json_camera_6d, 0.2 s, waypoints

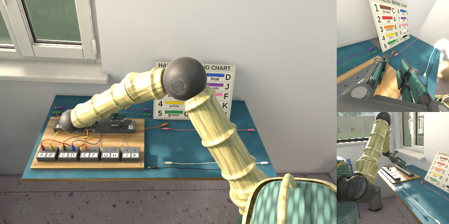R -197 40 1063, 67 3 74, 57 62 -54, 32. Base. Camera 931, 10 -72 -69
{"arm": {"position": [-0.197, 0.040, 1.063], "rotation": [0.473, -0.784, -0.401, 0.570, 0.620, -0.540], "gripper": 0.032}, "base": [0.000, 0.000, 0.000]}

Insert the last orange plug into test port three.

{"arm": {"position": [-0.144, 0.019, 1.093], "rotation": [0.519, -0.763, -0.385, 0.498, 0.636, -0.590], "gripper": 0.032}, "base": [0.000, 0.000, 0.000]}
